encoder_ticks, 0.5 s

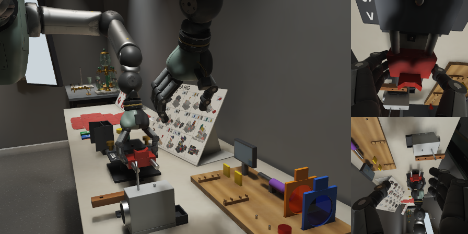R joints 112 78 -108 107 -76 29 -57, 455 -351 279, 0 47 -88, -100 0 0, 80, tips 0 -49 145, 23 48 146, 0 48 147, -23 48 147. L joints 89 12 -116 105 -53 -7 0, 418 -41 77, 0 -20 -98, 100 0 0, 81, tips 0 52 145, 23 -46 147, 0 -46 147, -23 -46 147. Torso joints 876. Base. Camera 207 -990 406, 33 92 -21, 94 -35 -5
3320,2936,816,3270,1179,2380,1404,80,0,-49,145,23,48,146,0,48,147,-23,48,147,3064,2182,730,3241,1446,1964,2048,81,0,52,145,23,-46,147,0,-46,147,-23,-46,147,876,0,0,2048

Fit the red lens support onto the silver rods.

3320,2936,816,3269,1178,2380,1403,80,0,-49,145,23,48,146,0,48,147,-23,48,147,3072,2254,716,3289,1453,1955,2015,66,0,2,132,23,-15,142,0,-15,142,-23,-15,142,876,0,0,2048
